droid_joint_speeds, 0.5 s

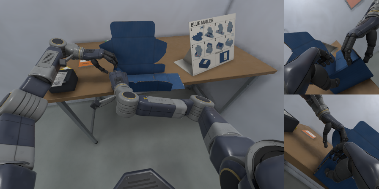R joints 11 63 -79 105 -5 -82 69, 539 62 863, 61 11 -79, 77 17 62, 40, tips 16 26 124, 22 87 125, 4 74 125, -12 71 121, -27 73 109. L joints 19 85 -60 25 131 -93 -83, 624 84 900, -3 -55 -83, 5 83 -55, 50, tips 15 -14 124, 21 -79 126, 4 -79 125, -12 -80 121, -28 -82 109. Torso joints 379. Base. Head -8 48. Camera 108 -10 1239, 67 -10 -74, -14 -99 0

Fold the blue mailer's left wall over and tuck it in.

[0.00, 0.00, 0.00, 0.00, 0.00, 0.00, 0.00, 0.74, 0.000, 0.000, 0.000, 0.000, 0.000, 0.000, 0.000, 0.000, 0.000, 0.000, 0.000, 0.000, 0.000, 0.000, 0.000, -0.05, 0.05, -0.25, 0.14, -0.13, 0.13, 0.08, 0.64, 0.000, -0.008, 0.000, 0.000, 0.013, -0.001, 0.000, 0.011, 0.000, 0.000, 0.011, 0.000, 0.000, 0.011, 0.000, 0.000, 0.000, 0.000, 0.000, 0.00, 0.00]
